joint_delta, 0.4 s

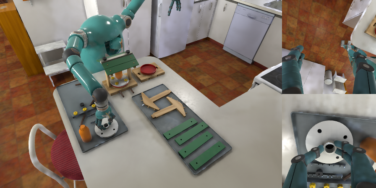R joints 104 67 -120 49 -52 72 -86, 566 -503 39, 0 -1 -100, -19 -98 1, 24, tips 0 -20 144, 12 20 146, -12 22 146. L joints 16 128 8 78 -54 108 -90, 337 518 340, 0 0 -100, 0 -100 0, 126, tips 0 75 145, 12 -74 147, -12 -74 147. Torso joints 470. Base. Camera 1116 -854 874, -46 56 -69, 77 64 0

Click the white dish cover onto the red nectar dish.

R609529481548484568473485t500528487i500477491m500476491 L501500500500500500500500
